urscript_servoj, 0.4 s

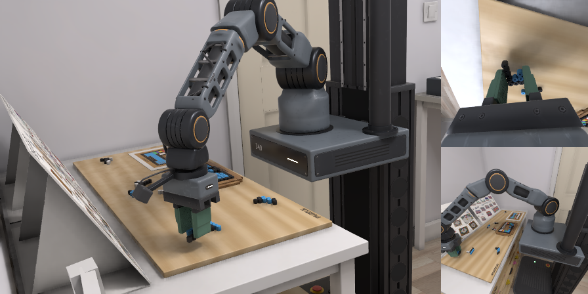R joints -34 56 71 0 53 11, 532 323 831, 0 0 -100, 40 -91 0, 29. Torso joints 485. Base. Camera 832 1145 1208, -40 -88 -25, -90 43 -8
servoj([-0.6002, 0.9820, 1.2350, 0.0000, 0.9195, 0.1834])
rq_move(177)
set_torso([0.485])
set_base([0.000, 0.000, 0.0000])

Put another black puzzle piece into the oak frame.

servoj([-0.4997, 0.7422, 1.6741, 0.0038, 0.7231, -0.1578])
rq_move(191)
